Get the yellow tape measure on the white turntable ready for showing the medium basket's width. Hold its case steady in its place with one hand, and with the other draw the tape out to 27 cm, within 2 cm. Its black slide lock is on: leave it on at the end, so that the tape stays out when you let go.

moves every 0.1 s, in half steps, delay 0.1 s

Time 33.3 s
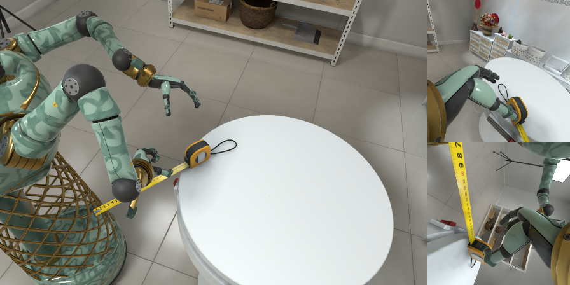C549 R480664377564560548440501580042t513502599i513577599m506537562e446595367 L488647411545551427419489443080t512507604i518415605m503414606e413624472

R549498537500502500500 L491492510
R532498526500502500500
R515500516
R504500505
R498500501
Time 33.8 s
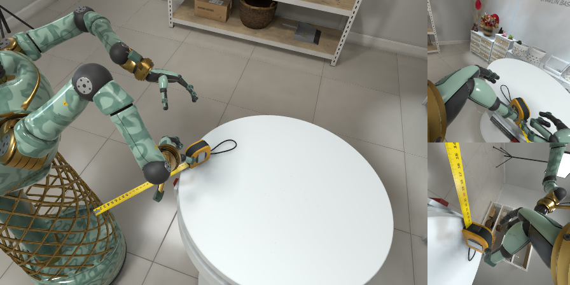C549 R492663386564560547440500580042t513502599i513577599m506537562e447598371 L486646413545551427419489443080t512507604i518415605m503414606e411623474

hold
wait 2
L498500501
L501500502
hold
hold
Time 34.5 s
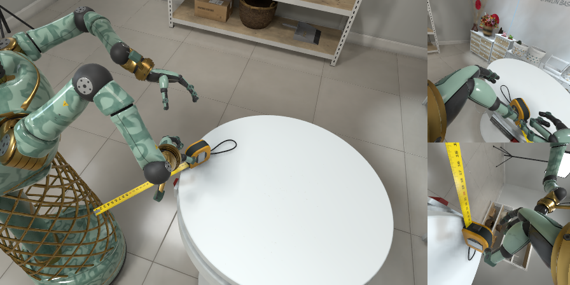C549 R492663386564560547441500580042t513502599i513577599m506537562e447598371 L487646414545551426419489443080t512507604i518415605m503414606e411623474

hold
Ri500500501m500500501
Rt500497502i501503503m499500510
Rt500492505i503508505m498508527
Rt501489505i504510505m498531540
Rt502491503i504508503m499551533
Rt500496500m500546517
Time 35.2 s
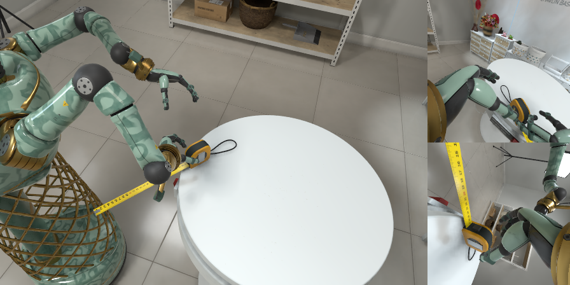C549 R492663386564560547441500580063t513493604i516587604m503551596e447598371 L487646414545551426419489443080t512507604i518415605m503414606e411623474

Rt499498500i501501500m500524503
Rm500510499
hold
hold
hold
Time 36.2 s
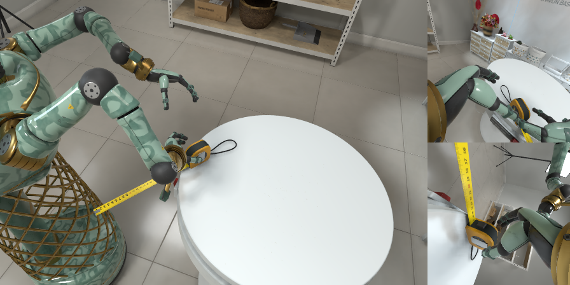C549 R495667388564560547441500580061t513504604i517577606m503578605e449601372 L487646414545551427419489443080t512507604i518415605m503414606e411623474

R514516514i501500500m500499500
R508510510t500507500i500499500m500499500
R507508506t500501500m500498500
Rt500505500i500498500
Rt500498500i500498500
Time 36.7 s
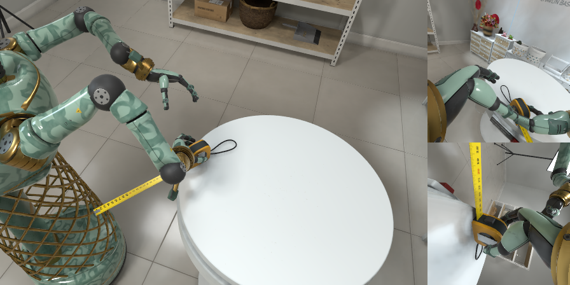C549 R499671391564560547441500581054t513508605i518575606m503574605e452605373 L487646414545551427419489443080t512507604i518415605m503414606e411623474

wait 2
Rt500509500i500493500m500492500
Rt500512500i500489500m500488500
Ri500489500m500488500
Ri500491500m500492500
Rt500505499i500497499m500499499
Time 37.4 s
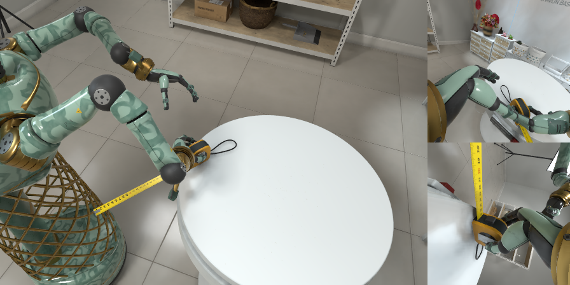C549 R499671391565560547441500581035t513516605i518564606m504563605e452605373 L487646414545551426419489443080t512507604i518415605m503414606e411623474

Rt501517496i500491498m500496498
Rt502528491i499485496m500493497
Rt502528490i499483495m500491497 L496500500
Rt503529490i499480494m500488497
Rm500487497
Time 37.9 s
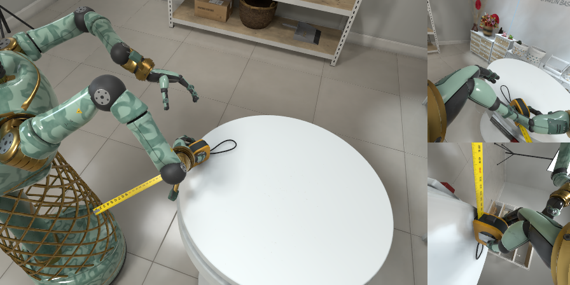C549 R499671391564560547441500581030t513519604i517562605m503562605e452605372 L487646414545551427419489443080t512507604i518415605m503414606e411623474

hold
Rt503529489 L496500501
hold
R496494501
R496488501
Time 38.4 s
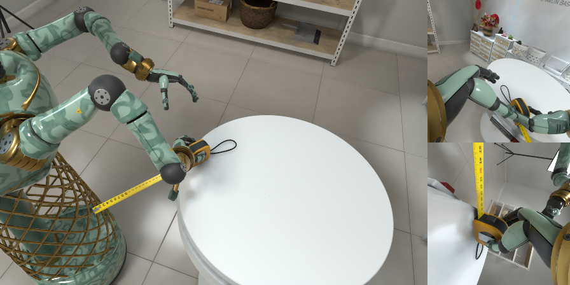C549 R499671391565560547441500581030t513519604i517561605m503561605e452605373 L487646414545551426419489443080t512507604i518415605m503414606e411623474

R499486496500502500500
R503488490500504500500
R512492480500510500500
R522496468500518500500t501529489m501489496
R530498456500524500500
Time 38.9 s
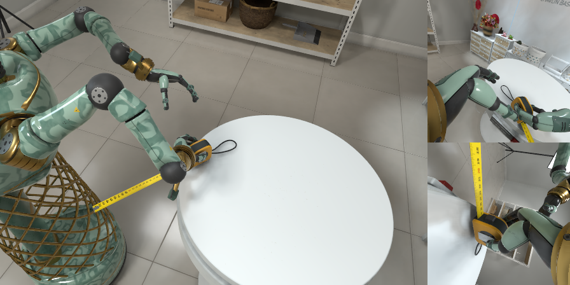C549 R501668389566560544444500583030t514519604i517561605m503561605e452604371 L487646414545551426419489443080t512507604i518415605m503414606e411623474

R537498447500528500500
R543498439499532498500
R549498432499536498500
R553498426500538500500
R556498423500540500500t500529489
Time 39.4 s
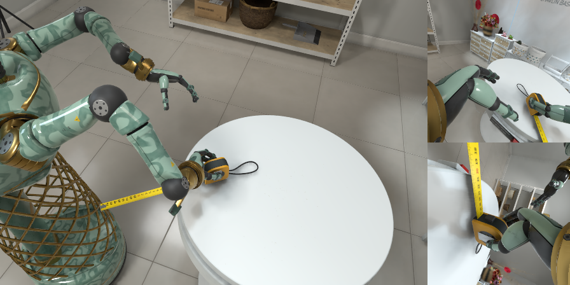C549 R512668375575560527466500594030t514519604i517561605m503561605e455606365 L487646413545551426419489443080t512507604i518415605m503414606e411623474

R558498422499542498500
R560496421499544498500
R558496422500542500500
R555496425500540500500
R553498430499538498500
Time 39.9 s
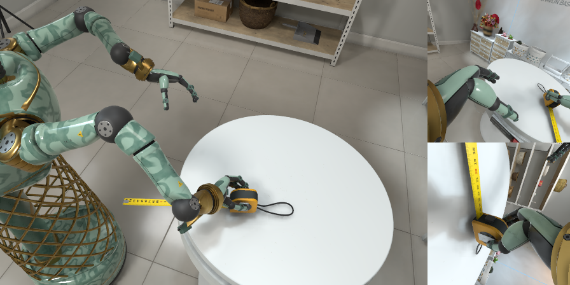C549 R531668350579561495507500600030t513519604i517561605m503561605e458612356 L487646414545551427419489443080t512507604i518415605m503414606e411623474

R548498436499536498500
R541496446499532498500
R534496455499526498500
R525496465500520500500
R513496478500512500500
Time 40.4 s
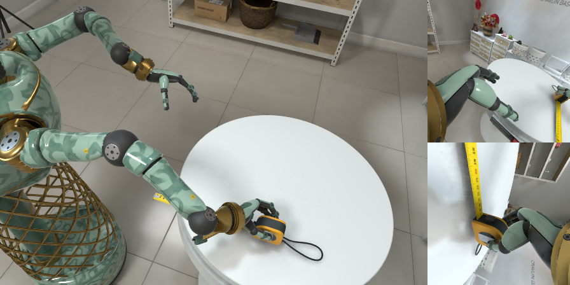C549 R544669332574560471537500593030t513519604i517561605m503561605e461622350 L487646414545551427419489443080t512507604i518415605m503414606e411623474

R505500492499506498500
R497506499
R493510503
R493508503
R493504503
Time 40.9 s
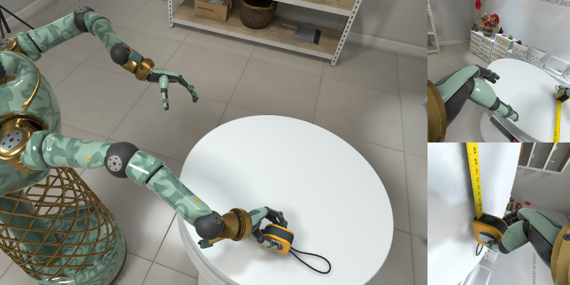C549 R547670329573560466542500591030t513519604i517561605m503561605e461626348 L487646414545551426419489443080t512507604i518415605m503414606e411623474

hold
hold
hold
hold
hold
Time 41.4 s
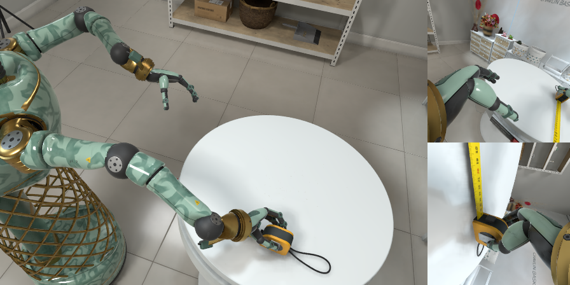C549 R547671329573560466542500591030t512519604i517561605m503562605e461627348 L487646414545551426419489443080t512507604i518415605m503414606e411623474

R491498504
R489498504
hold
hold
hold
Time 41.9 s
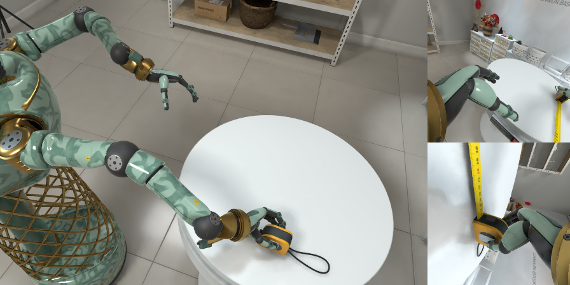C549 R547671329573560466542500591030t512519604i517561605m503562605e461626348 L487646414545551426419489443080t512507604i518415605m503414606e411623474

Rt500517496i500489498m500493499
Rt500502500i500499500m500499500
Rt500499500i500501500m500501500
Rt500498500i500503500m500503500
Rt500497500i500504500m500504500
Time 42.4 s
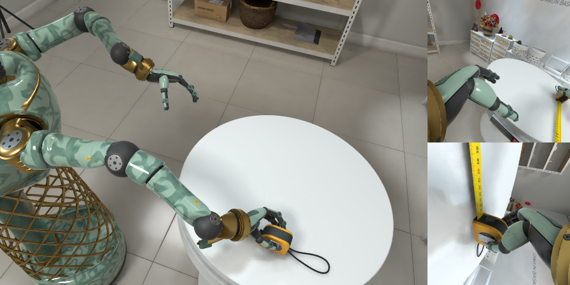C549 R547671329573560466542500591034t512516605i517563605m503563606e461626348 L487646414545551426419489443080t512507604i518415605m503414606e411623474

Rt500492500i500507500m500507500
Rt500485500i500514500m500514500
Rt501483500i500516500m500515500
Ri501511500
hold
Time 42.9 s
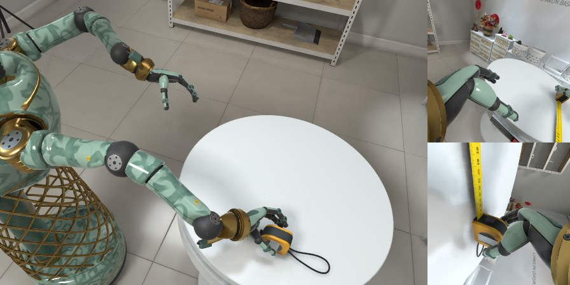C549 R547671329573560466542500591060t512504605i517576606m503576606e461626348 L487646414545551426419489443080t512507604i518415605m503414606e411623474

Rt500498500
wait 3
R493498503
R491496504
R487492505
R479486508
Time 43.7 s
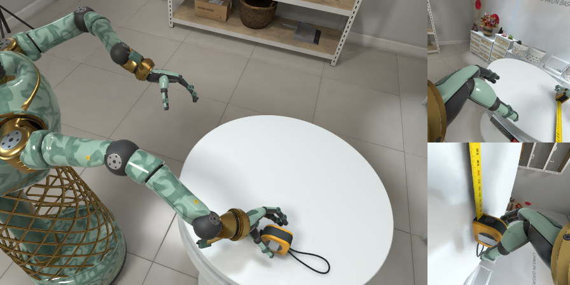C549 R546670329573560466542500591071t513497605i518581606m503581606e461625348 L487646414545551426419489443080t512507604i518415605m503414606e411623474

R471472513
R464448518
R460430520
R458424518
R460424518
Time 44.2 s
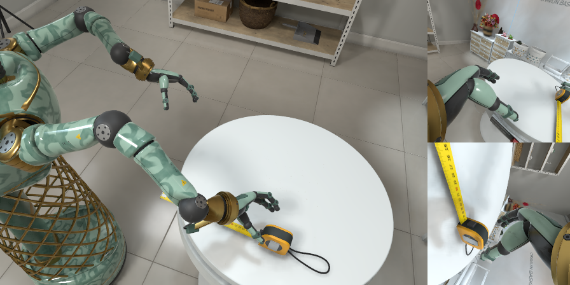C549 R538658333573560466542500591071t513497605i518581606m503581606e458612355 L487646414545551426419489443080t512507604i518415605m503414606e411623474

R463426516
R467434515
R475448512
R482464509
hold
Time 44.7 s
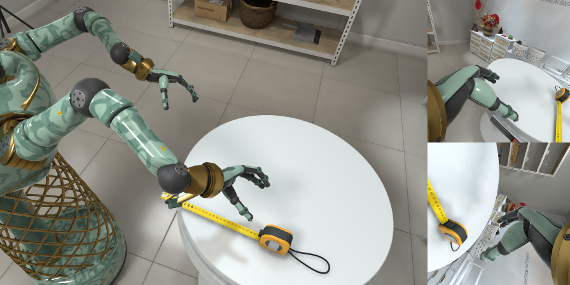C549 R531642336573560466542500591071t513497605i518581606m503581606e449598361 L487646414545551426419489443080t512507604i518415605m503414606e411623474

R496496500500502500500
hold
R496500501
hold
hold
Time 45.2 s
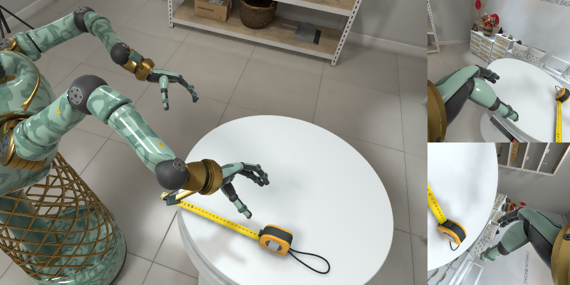C549 R530640337572560466543500590071t513497605i518581606m503581606e448597362 L487646413545551426419489443080t512507604i518415605m503414606e411623474

hold
hold
hold
hold
hold
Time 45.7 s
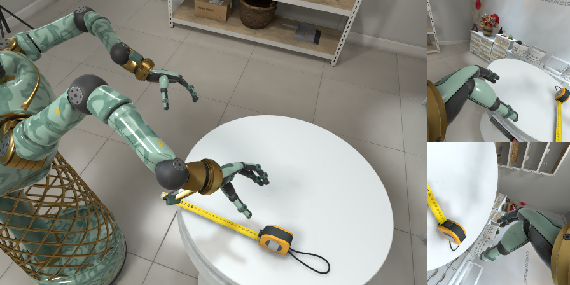C549 R530640337572560466543500590071t513497605i518581606m503581606e448597362 L487646414545551426419489443080t512507604i518415605m503414606e411623474

done
